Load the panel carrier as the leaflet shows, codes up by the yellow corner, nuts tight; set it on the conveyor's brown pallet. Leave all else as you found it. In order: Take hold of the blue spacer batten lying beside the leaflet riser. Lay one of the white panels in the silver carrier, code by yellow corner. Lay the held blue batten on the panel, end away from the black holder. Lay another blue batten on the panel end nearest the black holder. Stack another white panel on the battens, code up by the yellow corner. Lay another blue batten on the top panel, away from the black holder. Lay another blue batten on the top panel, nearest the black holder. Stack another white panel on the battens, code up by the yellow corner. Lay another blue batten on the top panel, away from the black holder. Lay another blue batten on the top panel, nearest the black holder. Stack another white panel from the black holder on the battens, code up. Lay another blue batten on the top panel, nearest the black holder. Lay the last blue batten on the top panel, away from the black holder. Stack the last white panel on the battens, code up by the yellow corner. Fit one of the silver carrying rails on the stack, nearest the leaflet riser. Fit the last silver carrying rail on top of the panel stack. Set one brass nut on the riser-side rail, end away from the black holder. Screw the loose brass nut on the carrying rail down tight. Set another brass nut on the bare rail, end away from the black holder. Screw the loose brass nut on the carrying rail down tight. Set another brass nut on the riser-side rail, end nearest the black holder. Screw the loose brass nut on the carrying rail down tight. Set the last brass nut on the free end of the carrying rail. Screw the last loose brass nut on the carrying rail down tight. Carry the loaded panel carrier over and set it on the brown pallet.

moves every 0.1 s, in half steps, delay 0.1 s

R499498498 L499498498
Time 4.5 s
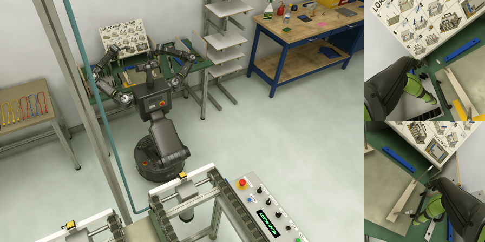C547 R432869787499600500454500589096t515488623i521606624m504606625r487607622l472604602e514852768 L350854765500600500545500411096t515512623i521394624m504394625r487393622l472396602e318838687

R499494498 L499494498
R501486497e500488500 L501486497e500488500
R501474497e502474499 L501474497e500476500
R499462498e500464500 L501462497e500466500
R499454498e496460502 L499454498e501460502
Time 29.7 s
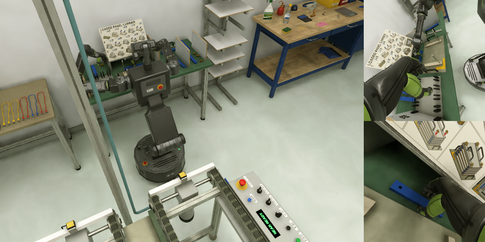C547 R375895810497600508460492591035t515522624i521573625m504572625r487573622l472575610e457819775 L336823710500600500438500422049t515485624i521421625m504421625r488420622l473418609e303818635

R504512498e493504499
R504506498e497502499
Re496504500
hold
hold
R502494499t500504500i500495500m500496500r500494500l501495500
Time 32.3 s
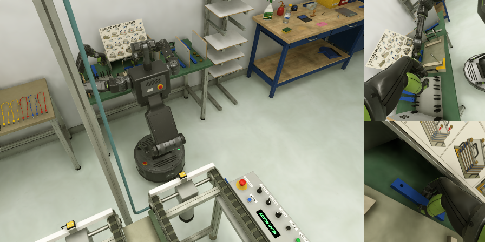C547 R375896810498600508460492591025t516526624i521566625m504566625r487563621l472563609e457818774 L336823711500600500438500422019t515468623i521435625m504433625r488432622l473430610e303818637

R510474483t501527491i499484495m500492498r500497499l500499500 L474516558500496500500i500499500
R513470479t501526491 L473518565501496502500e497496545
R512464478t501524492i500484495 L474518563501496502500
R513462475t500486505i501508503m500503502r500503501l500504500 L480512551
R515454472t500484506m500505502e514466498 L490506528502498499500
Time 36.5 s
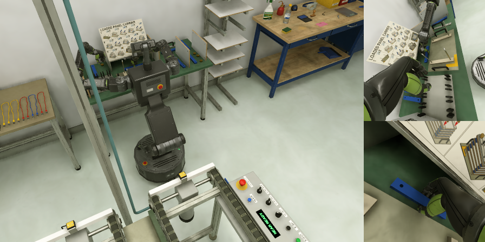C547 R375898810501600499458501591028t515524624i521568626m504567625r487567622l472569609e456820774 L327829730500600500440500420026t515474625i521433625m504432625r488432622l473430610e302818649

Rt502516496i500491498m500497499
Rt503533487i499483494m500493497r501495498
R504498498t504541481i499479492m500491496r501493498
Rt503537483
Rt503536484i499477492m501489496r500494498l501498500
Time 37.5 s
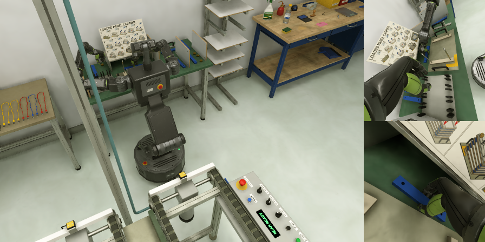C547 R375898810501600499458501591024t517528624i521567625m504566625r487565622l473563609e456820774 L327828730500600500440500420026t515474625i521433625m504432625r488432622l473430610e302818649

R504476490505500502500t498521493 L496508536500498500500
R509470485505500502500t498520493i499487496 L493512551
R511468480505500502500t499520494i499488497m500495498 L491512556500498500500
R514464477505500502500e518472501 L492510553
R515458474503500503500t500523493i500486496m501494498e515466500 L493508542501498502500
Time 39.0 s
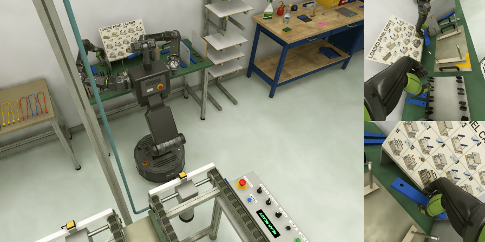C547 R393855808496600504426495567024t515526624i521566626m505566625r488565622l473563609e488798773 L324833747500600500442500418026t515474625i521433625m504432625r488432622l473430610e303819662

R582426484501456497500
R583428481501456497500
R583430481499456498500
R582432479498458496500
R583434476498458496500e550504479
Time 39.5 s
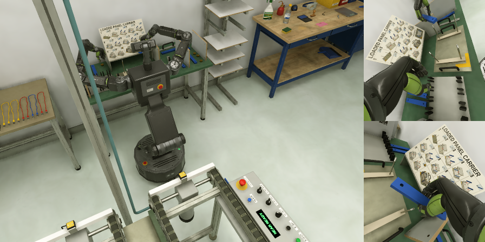C547 R415836803496600502405496532024t515526624i521566626m505566625r488565622l473563609e510800768 L324833746500600500442500418026t515474625i521433625m504432625r488432622l473430610e303819662

R585438471498460496500e544502480
R586452456498468496500e552508474
R583468440498478496500e558510467
R583482429498484496500e562514461
R582490425498488494500
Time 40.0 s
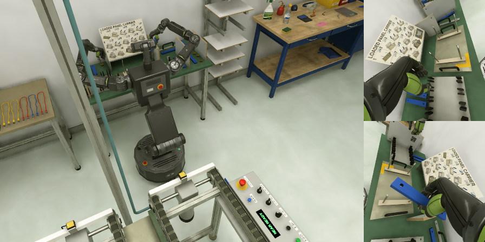C547 R437824790497600501400497506024t515526624i521566626m505566625r488565622l473563609e526803759 L324833747500600500442500418026t515474625i521433625m504432625r488432622l473430610e303819662

R579492424498490494500
R576494428498492496500
R568494435498492496500
R555496445498494496500
R532496467498496496500
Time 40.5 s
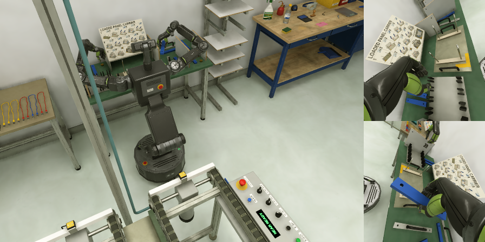C547 R456823773499600501400499498024t515526624i521566626m505566625r488565622l473563609e540811748 L324832746500600500442500418026t515474625i521433625m504432625r488432622l473430610e303819662

hold
hold
hold
hold
hold
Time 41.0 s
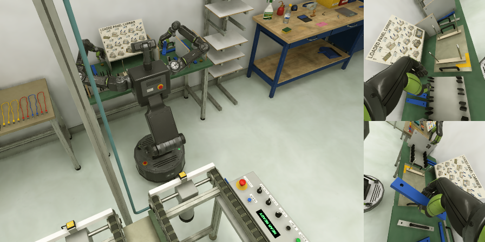C547 R458823772500600500400500497024t515526624i521566626m505566625r488565622l473563609e541812747 L324833747500600500442500418026t515474625i521433625m504432625r488432622l473430610e303819662

R500498496 L500496496
R500498494 L500496494
hold
hold
hold
B501498497
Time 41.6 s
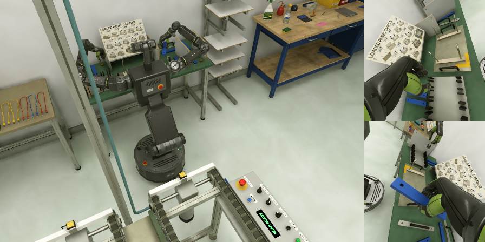C547 R458823771500600500400500497024t515526624i521566626m505566625r488565622l473563609e541812747 L324832746500600500442500418026t515474625i521433625m504432625r488432622l473430610e303819662

B503493487
B507486473
B511479458
B513473447
L507498506500500500500 B515468437
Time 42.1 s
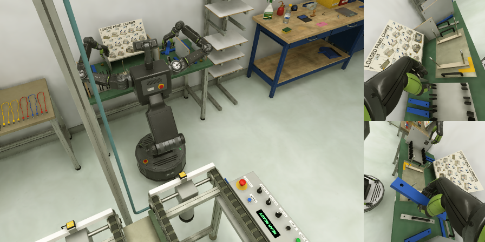C547 R472823774500600500400500507024t515526624i521566626m505566625r488565622l473563609e556812741 L336832762500600501435501424026t515474625i521433625m504432625r488433622l473430610e310819686

B516464432
L502496495 B517462428
B517462427
B516464430
B515467436
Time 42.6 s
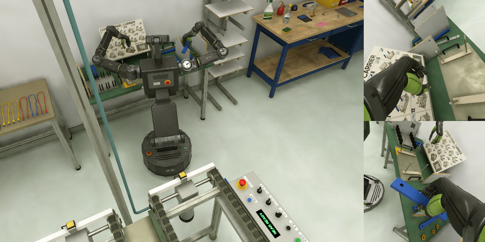C547 R515823777500600500406500533024t515526624i521566626m505566625r488565622l473563609e586812723 L381832801500600500417500444026t515474625i521433625m504432625r488432622l473430610e334819733

B513472445
B511478456
B508485469
B504492483
hold
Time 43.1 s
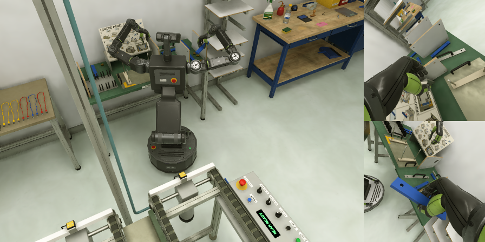C547 R542823772499600500412500548024t515526624i521566626m505566625r488565622l473563609e601811709 L414832818500600500409500459026t515474625i521433625m504432625r488432622l473430610e353819756

hold
hold
hold
hold
hold
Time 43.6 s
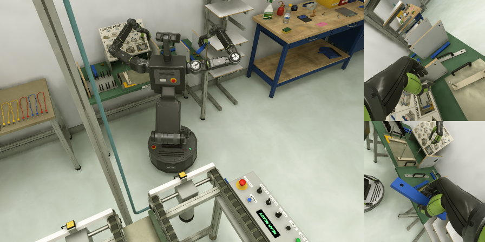C547 R541823772500600500413500549024t515526624i521566626m505566625r488565622l473563609e601812709 L414832818501600500409501459026t515474625i521433625m504432625r488432622l473430610e353819757

hold
hold
hold
hold
L506508530
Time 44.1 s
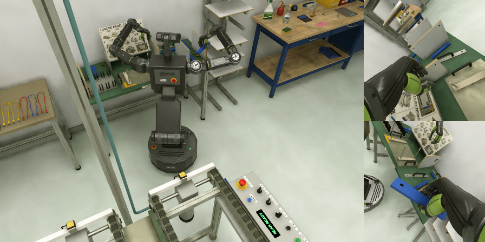C547 R541823772500600500413500549024t515526624i521566626m505566625r488565622l473563609e601812709 L414832818500600500409501459026t515474625i521433625m504432625r488432622l473430610e353819757

L515518563500498500500
L526524584
L529522592500496500500
L532522593
L529524585503496501500
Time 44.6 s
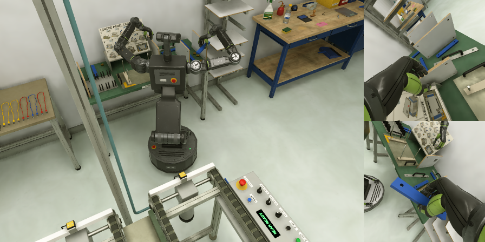C547 R542823772500600500413500549024t515526624i521566626m505566625r488565622l473563609e601812709 L419838838501600499410500457026t515474625i521433625m504432625r488433622l473430610e368819771

L522530564
L515532541503498501500
L506520519
Rt500522493i499487496m500495499
L497498499
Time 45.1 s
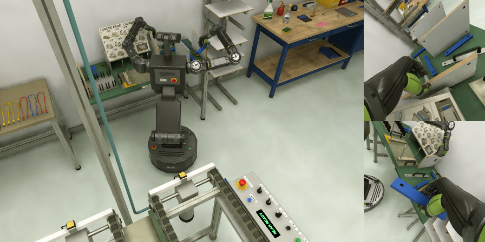C547 R542823772500600500413500549024t515526624i521566626m505566625r488565622l473563609e601812709 L424845851500600500410500456026t515474625i521433625m504432625r488433622l473430610e377820776

hold
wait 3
L499498498
Rt499521494i500488496
hold
hold
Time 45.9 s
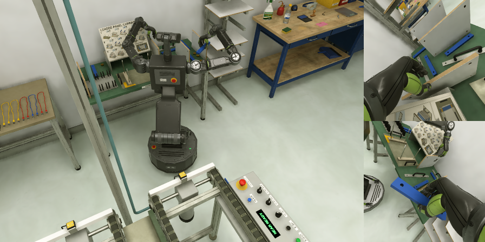C547 R542823772500600500413500549025t515526624i521566625m504566625r488565622l473563609e601812709 L424845851500600500410500456026t515474625i521433625m504432625r488433622l473430610e378820776

L496520495t500501500i500499500r500499500l500499500e492506497
L494544492e481518491
L494552492
L496546495
Rt500522493 L497542497
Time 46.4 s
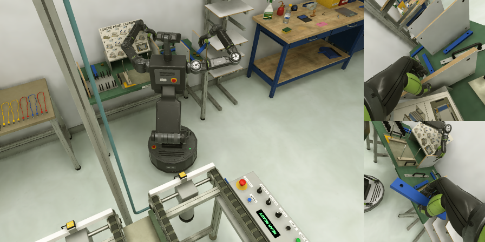C547 R542823772500600500413500549025t514526624i521566625m504566625r488565622l473563609e601811709 L424854850500600500410500456027t515474625i521432625m504432625r488432622l472429610e374825775

L499536498
L499520498
Rt501523493m500495498r500496499
hold
hold
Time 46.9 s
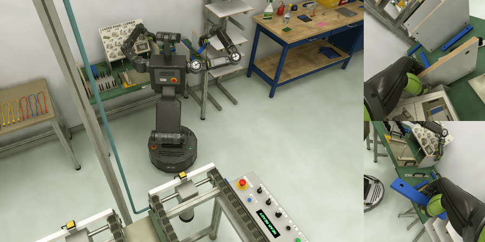C547 R542823772500600500413500549025t515526624i521566625m504566625r487565622l473563609e601811709 L424860850500600500410500456027t515474625i521432625m504432625r488432622l472429610e374827774

Rt501524492i499487496 Lt500493500i500505500m500504501r500505500l500505500
hold
Rt501525492 Li500505500m500505500r500505500l500505500
Lt500494500i500506500m500506500r500505500l500506500
Rm500494498 Lt500495500i500505500m500506500r500505500l500506500
Lt500494500i500506500m500506500r500506500l500506500
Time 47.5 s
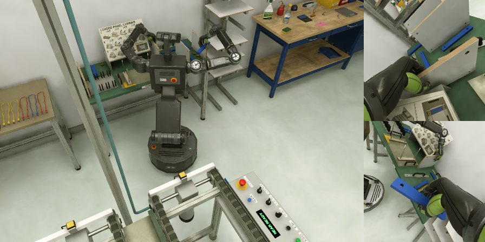C547 R542823772500600500413500549024t515526624i521566625m504566625r487565622l473563609e601811709 L424860850500600500410500456012t515466625i521439626m504439626r488439622l472437610e374827774

Lt500499499i500506499r500506500l500506500
Lt501489496i500505498m500503498r500505499l500505500
Lt504471487i499512494m500507496
Lt506457476i499518491m501510494r501505498
Rt501523493m500495498 Lt507455473i499521490m501511494r501506497l501503499
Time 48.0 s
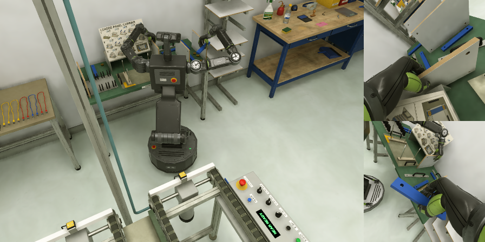C547 R542823772500600500413500549024t515526624i521566625m504566625r487565622l473563609e601811709 L424860850500600500410500456007t515465624i521443625m504443625r487443622l472443610e374827774

Lt507456474r501507497
Lt506457475
Lr501506498
Li501523489
Rt501524492i500487496 L499482498
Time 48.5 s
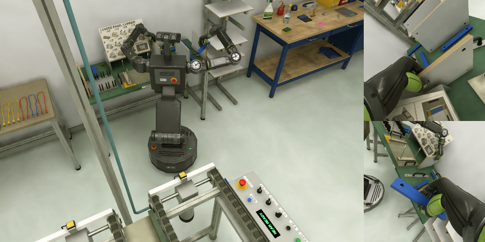C547 R542823772500600500413500549024t515526624i521566625m504566625r487565622l473563609e601811709 L424860850500600500410500456005t515463624i519442625m504443625r488444622l472445609e374827774

L499456498
L499430498
L503418497
L508418499
L512416502
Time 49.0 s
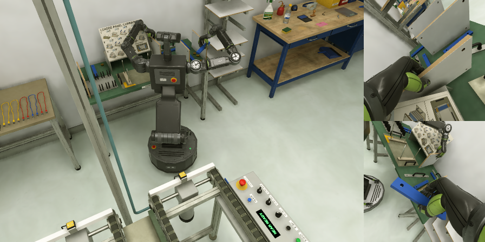C547 R542823772500600500413500549024t515526624i521566625m504566625r487565622l473563609e601811709 L424847851500600500410500456005t517463624i521442625m505443625r488445622l473446609e377820776

L519416494502500495500
L534418477507500486500t503459475e496472495
L552436457513500479500e466496481
L564462441518500471500
L573484431520500466500t502460476i498525488
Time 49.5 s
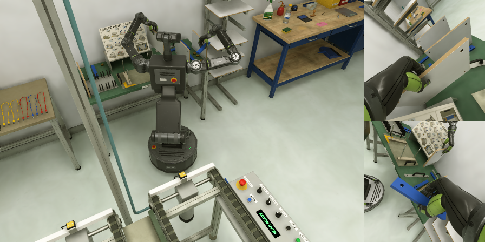C547 R542823772500600500413500549024t515526624i521566625m504566625r487565622l473563609e601812709 L434828846511599508411514456005t518462624i521441626m505443625r488445621l473446609e372817773

L575490430522500463500
L571492436520502466500
L561492444518502471500
L543494458512502478500t500460476m500511495r500505498
L519494479
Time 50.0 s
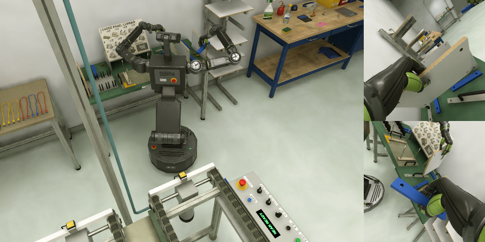C547 R542823772500600500413500549024t515526624i521566625m504566625r487565622l473563609e601812709 L454827830539589524419546463005t518462624i522441626m505443625r488445621l473446609e363828767

L502496495503500497500
hold
Lt500461477i498526487l502501499
L497494497499500498500 B496499503
B486495513
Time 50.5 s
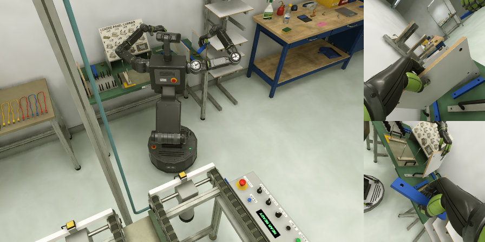C547 R542823772500600500413500549024t515526624i521566625m504566625r487565622l473563609e601812709 L456827829541587526420548463005t517461624i520440626m504443625r487445621l473446609e363829766

B472490526
Lt499461478i500527487r501505498l499499500 B459485538
L501486482504500498500 B451482546
B447480550
B448480549
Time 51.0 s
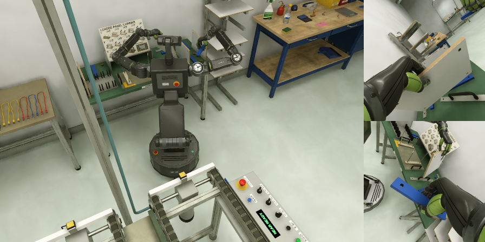C547 R537823760500600500407500537024t515526624i521566625m504566625r487565622l473563609e605812705 L444826805538587531426549454005t517462624i521440626m504443625r488445622l473445608e360829727

B454482544
L501502508t498461477l501501500 B464486534
B477492522
hold
hold
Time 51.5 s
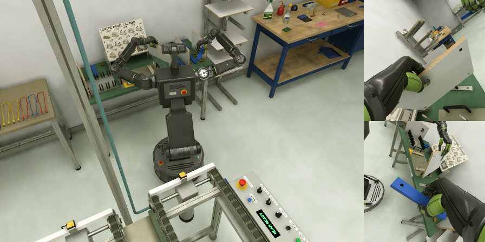C547 R535823748500600500403499525024t515526624i521566625m504566625r487565622l473563609e607811704 L438826781534587536433549445005t517462624i522440626m504443625r488445622l474445609e363829699

hold
hold
Lt497461478r501506497l501501499
hold
hold
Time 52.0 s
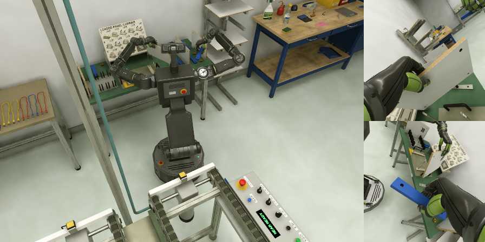C547 R534823750500600500403500525024t515526624i521566625m504566625r487565622l473563609e607812704 L437827783534587535433549445005t517462624i522440626m504443625r488445622l474445608e362829699

hold
hold
Lt496461477m501510495l501500500
L496496495503498497500
L486498486513490490500
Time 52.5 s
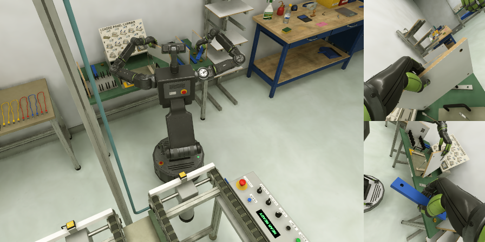C547 R534823750500600500403500525024t515526624i521566625m504566625r487565622l473563609e607812704 L437827783534587536433549445005t516462624i522440626m504443625r488445622l474445608e362829699

L471500482525480483500
L459496478536472477500
L453492476541470474500
L460492476540472477500e483556431
L467492477538474482500t496462478e500580448
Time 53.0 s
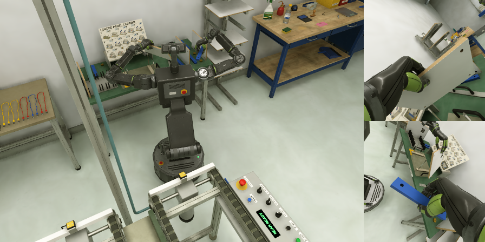C547 R534823749500600500403500525024t515526624i521566625m504566625r487565622l473563609e607812704 L427826780537567565456574449005t516462624i522441626m504443625r488444622l474444609e354839679

L470494480539474484500e518600460
L469492482542476487500e536618468
L467492483543474489500
L461492484546470490500
L457494481551466492500
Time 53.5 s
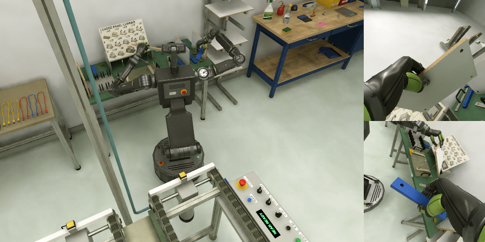C547 R534823750500600500403500525024t515526624i521566625m504566625r487565622l473563609e607812704 L418823776524533591476593472005t516462624i522440626m504442626r488444622l474443609e366871670

L456496483552464496500
L456498483552464500500
Rm501494498r500495498 L457510481551462503500
L461528475545462505500l502503499
L473558466533464506500
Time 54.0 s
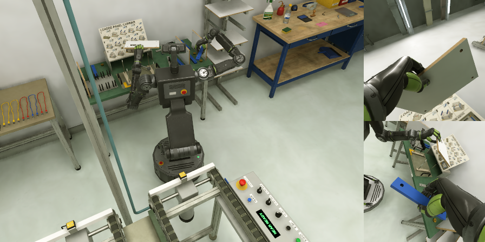C547 R534823750500600500403500525024t515526624i521566625m504566625r487565622l473563609e607812704 L405823771493489599479597510005t516462624i522440626m504442626r488444622l474443609e402898665

L483580459521468504500
L488590460514472503500
L492586464509476501500
L495574476506484500500
L495558487504490500500e519498477
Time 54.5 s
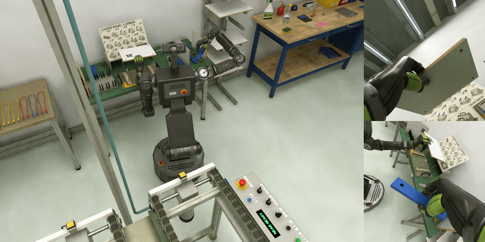C547 R534823750500600500403500525024t515526624i521566625m504566625r487565622l473563609e607812704 L400845760468475591472594516005t516462624i522440626m504442626r488444622l475443609e429903652

L496532495
hold
hold
hold
hold
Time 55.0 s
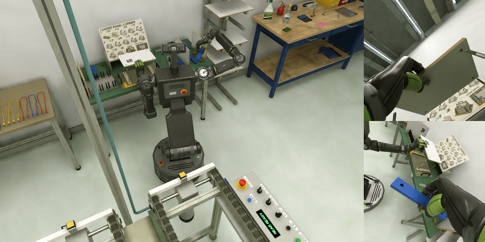C547 R534823750500600500403500525024t515526624i521566625m504566625r487565622l473563609e607811704 L400851760465474590471594516005t516462624i522440626m504442626r488444622l475443609e429903650

L498498496505500502500
L499516492509504501500e491500495
L499530487512506497500e485500489
L500524489510504498500
L500504494506502500500
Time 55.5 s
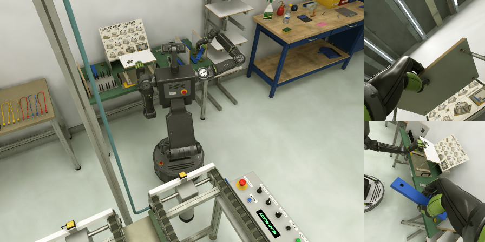C547 R534823750500600500403500525024t515526624i521566625m504566625r487565622l473563609e607811704 L400855758468470590473594521005t516462624i522440626m504442626r488444622l475443609e427902649

L499496498
hold
hold
L497498499t496463479i498528486r501508496
L497500499e488500498
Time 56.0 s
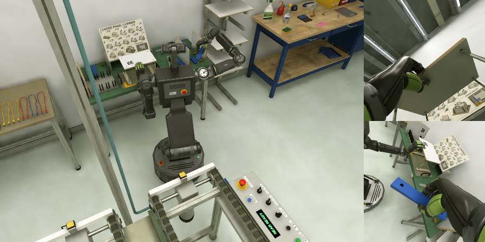C547 R534823750500600500403500525024t515526624i521566625m504566625r487565622l473563609e607811704 L400856758468470590473594522005t516462624i522440626m504442626r488444622l475443609e427902649

L498500501e483500496
L497500499501500502500e485500495
L499502498e490500496
L499506498e490500496
L499508498e488500496
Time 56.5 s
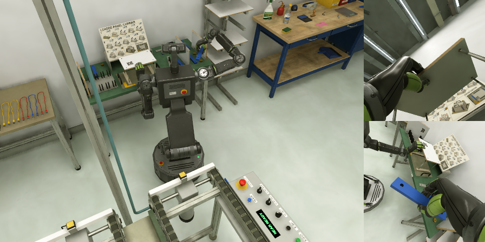C547 R534823750500600500403500525024t515526624i521566625m504566625r487565622l473563609e607811704 L400857758468470590473594521005t516461624i520440626m504442626r488445621l474443609e423902648

L497508499e488500496
Le493500499
hold
hold
L498496496499500503500e488498492
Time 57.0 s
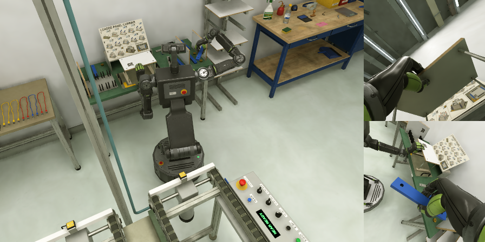C547 R534823750500600500403500525024t515526624i521566625m504566625r487565622l473563609e607811704 L400859758468470590473594521005t516461624i520440626m504442626r488445621l474443609e421902647

L498496496493500505500e478496483
L497506497e474496485
L497518497501500502500e475498491
L499526498e478498494
L497524499e479496496
